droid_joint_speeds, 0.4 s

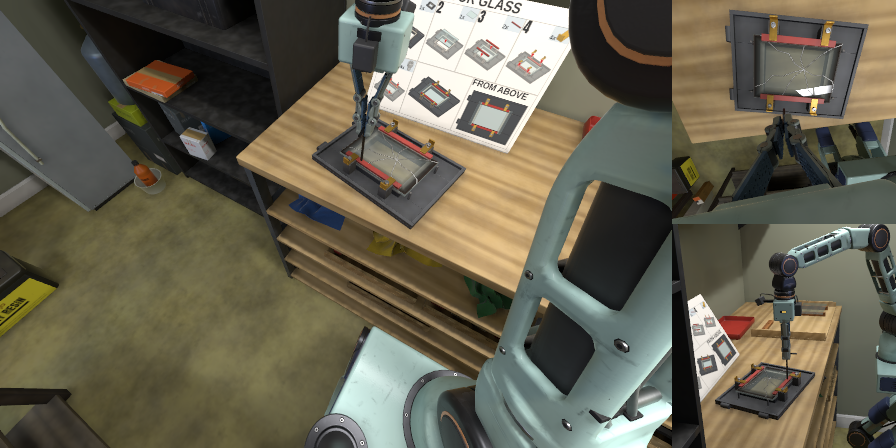R joints -39 20 6 83 -2 77 38, 395 346 1041, -1 0 -100, 12 -99 0, 4. Torso joints 271. Base. Head 30 58. Camera -21 170 1392, 46 27 -85, 51 -86 0

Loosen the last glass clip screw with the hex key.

[-0.28, 0.11, -0.30, -0.17, 0.11, 0.05, 1.99, 1.00, 0.000, 0.000, 0.000, 0.000, 0.00, 0.00]
